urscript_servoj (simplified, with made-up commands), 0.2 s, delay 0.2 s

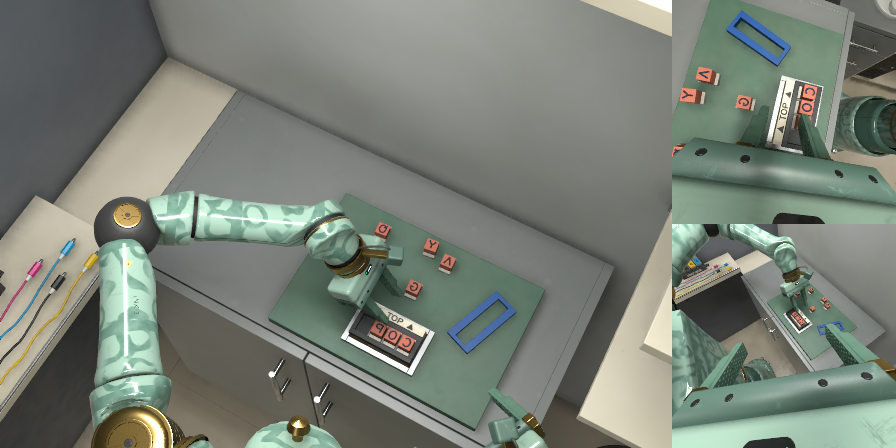R joints 90 32 -23 140 -121 121 -11, 334 -77 391, 30 70 -65, 94 -32 10, 110. L joints 105 50 -107 104 -86 57 -53, 512 145 95, 6 -52 -85, -99 -13 1, 42. Torso joints 260. Base. Camera 72 -129 1470, 33 28 -90, 59 -81 -4
right: servoj([1.5768, 0.5571, -0.4037, 2.4358, -2.1159, 2.1062, -0.1936])
right: rq_move(0)
left: servoj([1.8310, 0.8696, -1.8737, 1.8147, -1.5038, 0.9920, -0.9282])
left: rq_move(158)
set_torso([0.260])
set_base([0.000, 0.000, 0.0000])

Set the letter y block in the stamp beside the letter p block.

right: servoj([1.5760, 0.5577, -0.4031, 2.4353, -2.1154, 2.1059, -0.1946])
left: servoj([1.7719, 0.6973, -1.8074, 1.4077, -1.3871, 1.0984, -1.1569])
set_base([0.000, 0.000, 0.0001])
